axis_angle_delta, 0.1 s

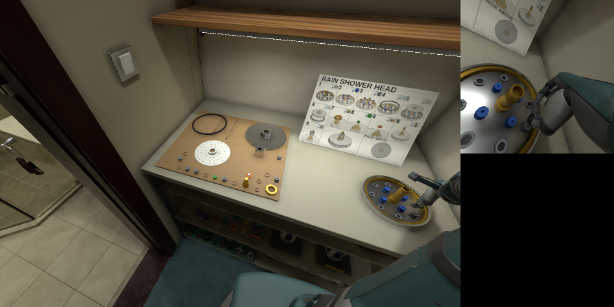R 459 -343 46, 1 -1 -100, 74 -68 1, 4, tips 18 33 106, 19 60 108, 7 44 65. Base. Camera 19 192 581, 68 17 -72, 24 -97 0

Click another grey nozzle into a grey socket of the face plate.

position: 1.3 -1.7 -0.8; rotation: -0.70 -0.71 -0.08 0.5; gripper: 0.0; thumb: 0.0 0.2 -0.1; index: 0.1 -0.4 -0.2; middle: 0.0 0.0 0.0
